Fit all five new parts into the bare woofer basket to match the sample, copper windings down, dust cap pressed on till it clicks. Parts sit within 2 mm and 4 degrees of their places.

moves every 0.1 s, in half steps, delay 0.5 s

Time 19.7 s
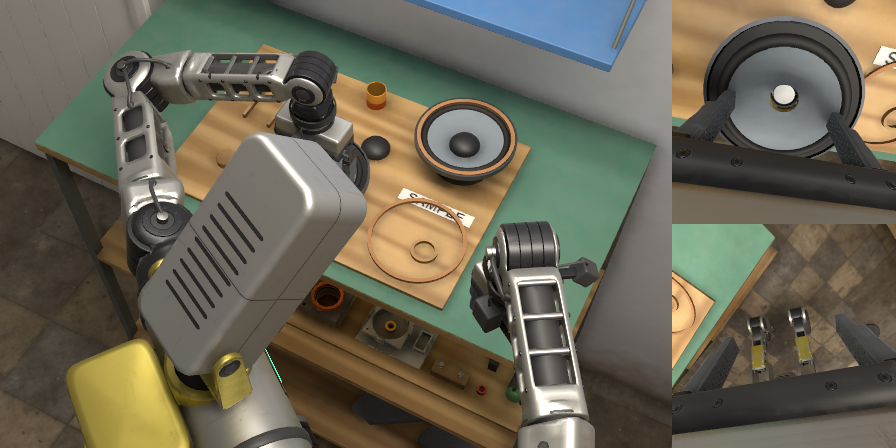C556 R553772383500600500541500409110e551726311 L493800476500600500586500448104e426766494

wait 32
L500502500500500500490
L500502500500500500490
L500502500500500500466
hold
hold
hold
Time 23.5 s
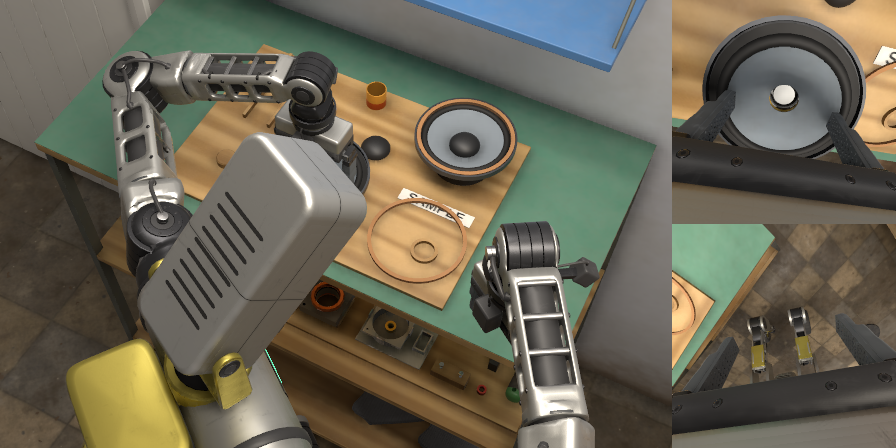C556 R553772383500600500541500409110e551726311 L493801476500600500586500448094e426766494

L500498500500500500460
L500496500500500500460
L501492502500500500470
L501488502
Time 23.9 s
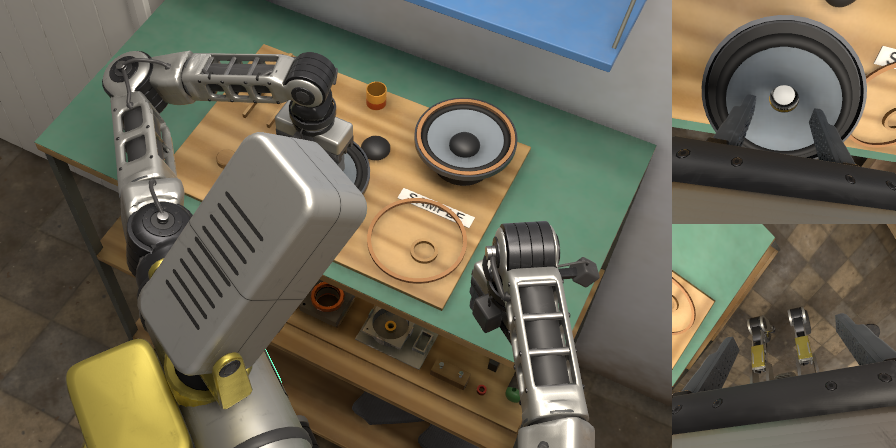C556 R553772383500600500541500409110e551726311 L493801476500600500586500449060e426766494

L505484509
L514478527
L525476552
L536480576
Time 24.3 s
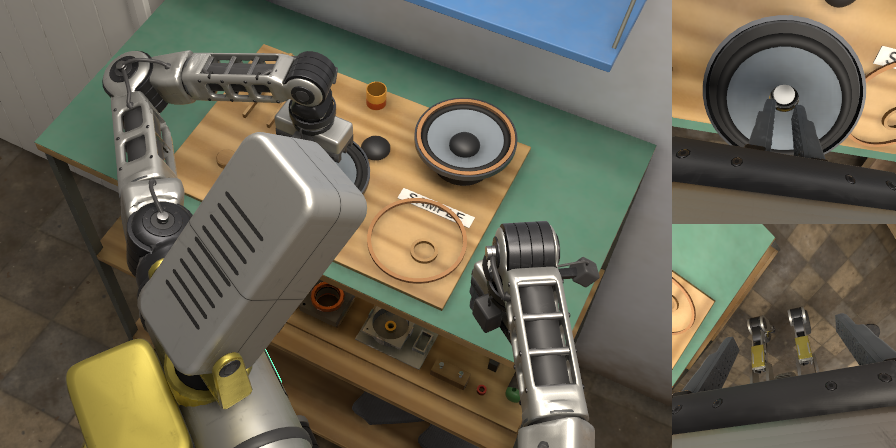C556 R553772383500600500541500409110e551726311 L493800476500600500586500449000e427766494

L541494590
L545514594
L546532593
L548540592
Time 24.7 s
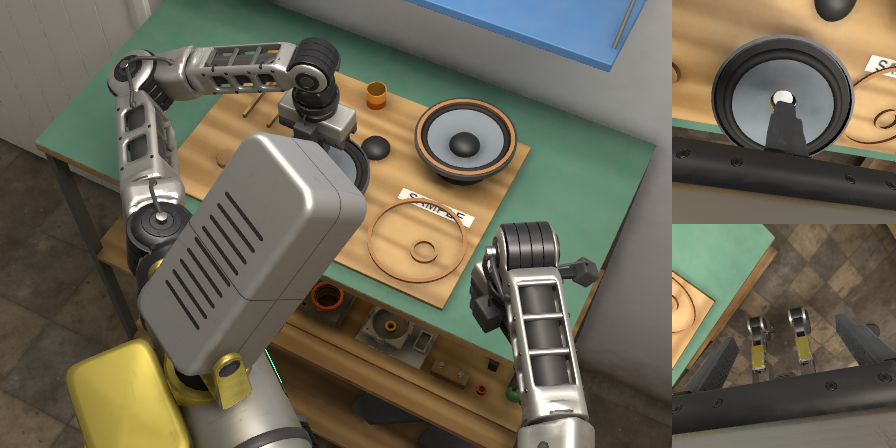C556 R552772383500600500541500409110e551726311 L496795482500600500586500448000e430766494

L548538592
L551530592e560498496
L549518586
L540508568
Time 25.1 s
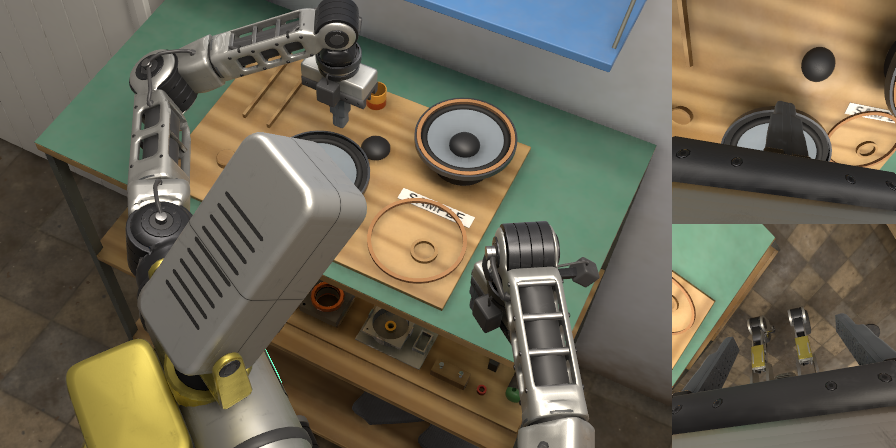C556 R553772383500600500541500409110e551726311 L506797502500600499586500449000e439767495

L527504545
L511502521
L502500506
hold
